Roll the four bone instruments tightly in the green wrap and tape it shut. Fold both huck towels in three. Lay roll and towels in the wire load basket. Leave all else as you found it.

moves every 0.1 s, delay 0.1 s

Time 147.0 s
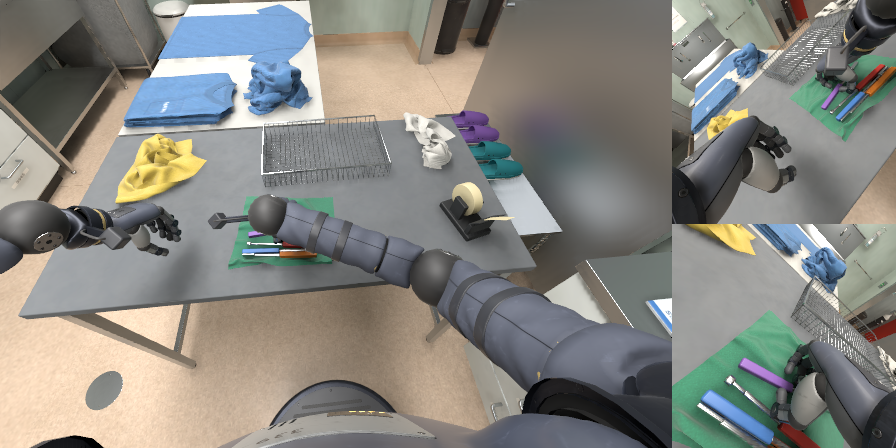C554 R463646355500600499487501599013t517527606i518566608m506544575r490540566l479539559e543605304 L412623331509600498476500403020t515471624i521436626m504436625r488435621l472433609e362556242 E494554

R500501500501494500500
R500500500500495500500
hold
hold
hold
Rt500505500i500495500
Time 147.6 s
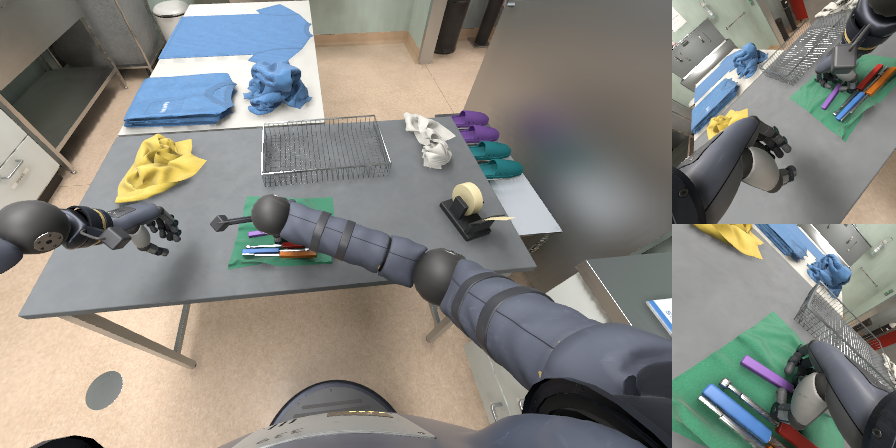C554 R463646355500600500481500598013t517527606i518566608m506544575r490540566l479539559e544605304 L412623331509600498476500403020t515471624i521436626m504436625r488435621l472433609e362556242 E494554

hold
Ri500495500
Ri501495500
Rt500501500i501495500
Rt500502500i501495500
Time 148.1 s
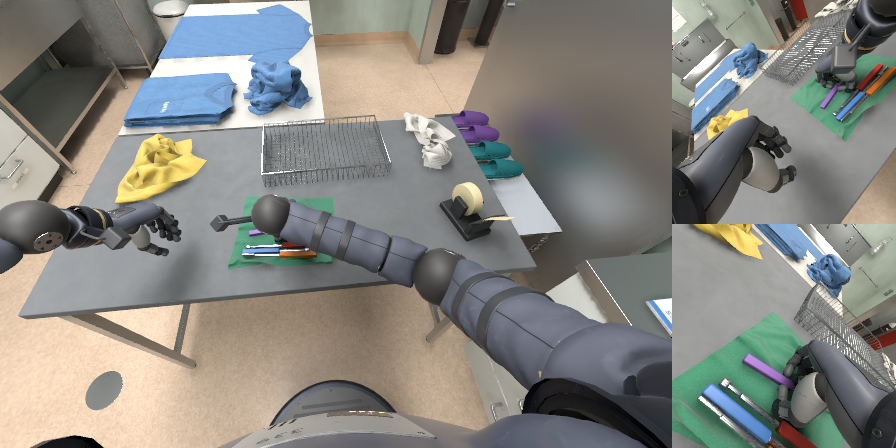C554 R463646355500600500481500598005t517532606i518561608m506543575r490540566l479539559e544605304 L412623331509600498476500403020t515471624i521436626m504436625r488435621l472433609e362556242 E494554

Rt500499500i500499500
Rt500501499i500498498m500500499
Rt501504498i501496497m500500497r500500497l500500497
Rt501506497i501495497l501500497
Rm500500497r500500497
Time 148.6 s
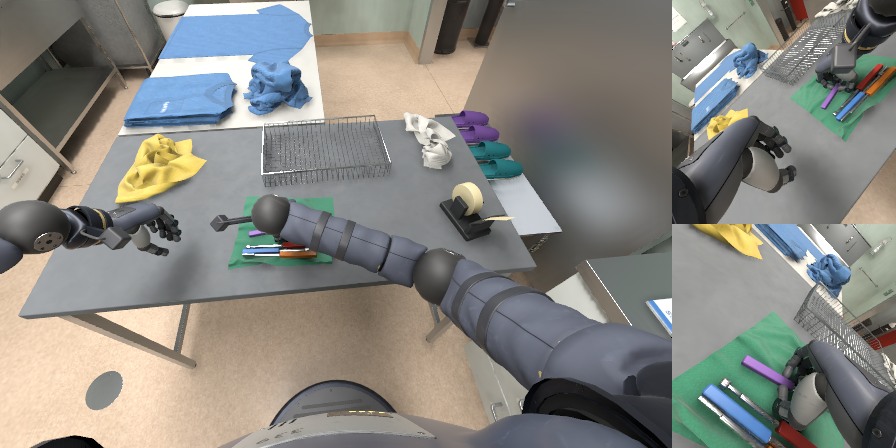C554 R463646355500600500481500598003t518533606i519558608m506544573r490540564l479539558e544605304 L412623331509600498476500403020t515471624i521436626m504436625r488435621l472433609e362556242 E494554

Rt500506498i500493497m500500497r500500497l501501498
Ri501493497m500500497l500500498
Rm500500497r500500497l500500498
Rm500500497r500500497l500500498
R501499500
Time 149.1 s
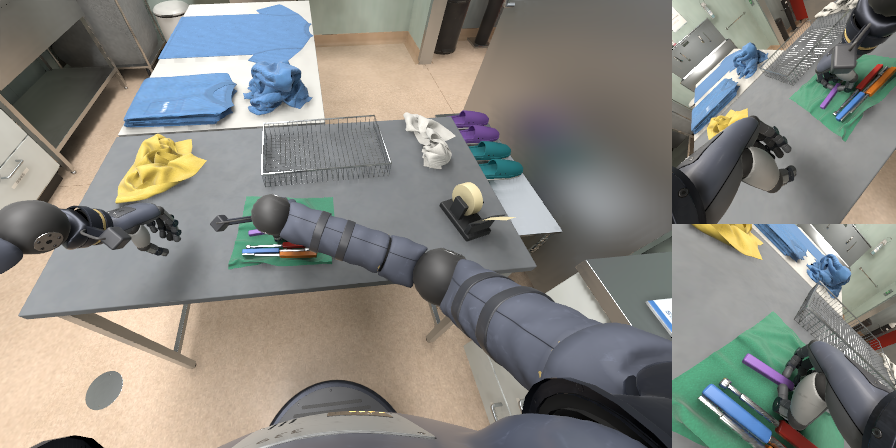C554 R463646355500600500481500598003t518533606i519558608m506544568r490540560l479540554e544605304 L412623331509600498476500403020t515471624i521436626m504436625r488435621l472433609e362556242 E494554

R501496500m500500497r500501498l500501498
R500493500
R500491500m500500497r499501498l500501498
R500491500
R500492500
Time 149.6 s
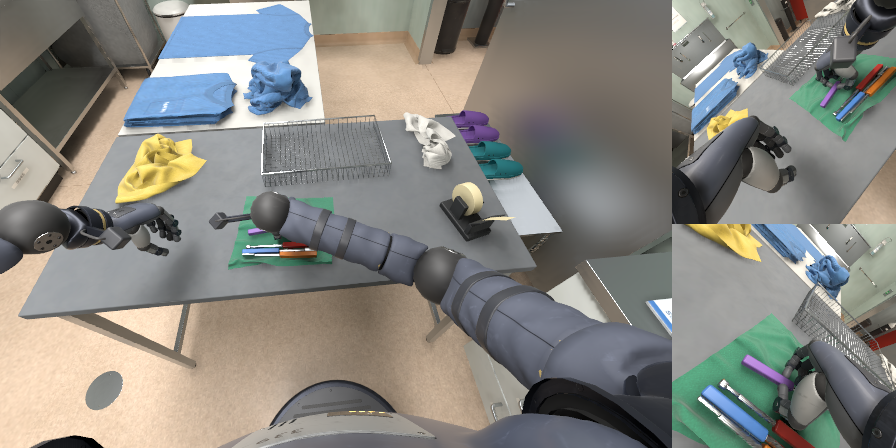C554 R463643355500600500481500598003t518533606i519558608m506544564r490541557l478541552e544604305 L412623331509600498476500403020t515471624i521436626m504436625r488435621l472433609e362556242 E494554

R500494500m500501499r500502499l500501499
hold
R500499500
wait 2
R500496498
R500493496
